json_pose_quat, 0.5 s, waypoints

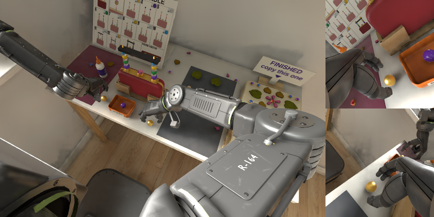R 408 -81 42, 0 0 -100, -26 97 0, 45, tips 13 10 104, 20 68 106, 5 68 106, -8 34 55, -18 33 50. L 425 166 41, -1 0 -100, -99 -17 1, 45, tips 13 -11 104, 20 -68 105, 6 -68 105, -8 -34 55, -18 -33 50. Base. Camera 149 -220 644, 47 17 -87, 41 -91 4
{"right": {"position": [0.408, -0.081, 0.042], "rotation": [0.001, 0.129, -0.992, 0.000], "gripper": 0.045, "thumb": [0.013, 0.010, 0.104], "index": [0.020, 0.068, 0.106], "middle": [0.005, 0.068, 0.106], "ring": [-0.008, 0.034, 0.055], "little": [-0.018, 0.033, 0.050]}, "left": {"position": [0.425, 0.166, 0.041], "rotation": [0.003, 0.765, -0.645, -0.002], "gripper": 0.045, "thumb": [0.013, -0.011, 0.104], "index": [0.020, -0.068, 0.105], "middle": [0.006, -0.068, 0.105], "ring": [-0.008, -0.034, 0.055], "little": [-0.018, -0.033, 0.050]}, "base": [0.000, 0.000, 0.000]}

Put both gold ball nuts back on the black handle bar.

{"right": {"position": [0.408, -0.075, 0.018], "rotation": [0.000, 0.129, -0.992, 0.000], "gripper": 0.020, "thumb": [0.013, 0.023, 0.105], "index": [0.020, 0.054, 0.106], "middle": [0.005, 0.053, 0.106]}, "left": {"position": [0.423, 0.166, 0.017], "gripper": 0.021, "thumb": [0.013, -0.023, 0.104], "index": [0.020, -0.055, 0.105], "middle": [0.006, -0.055, 0.105]}}
